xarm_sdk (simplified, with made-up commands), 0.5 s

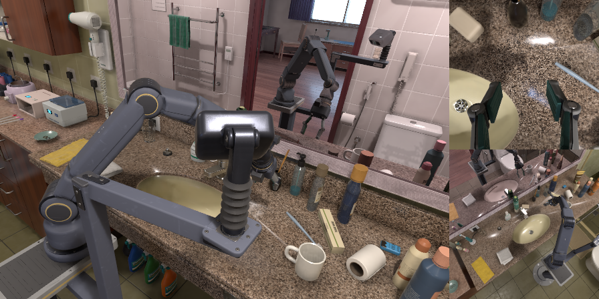R 585 -304 1057, 52 6 -85, 9 -100 -1, 58. Camera -128 -589 1594, 74 46 -49, 56 -82 6
arm.set_servo_cartesian([584.8, -303.8, 1057.3, -179.5, -31.5, 5.2])
arm.set_gripper_position(514)

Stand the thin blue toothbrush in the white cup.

arm.set_servo_cartesian([590.3, -415.1, 1012.2, -179.8, -31.1, 2.1])
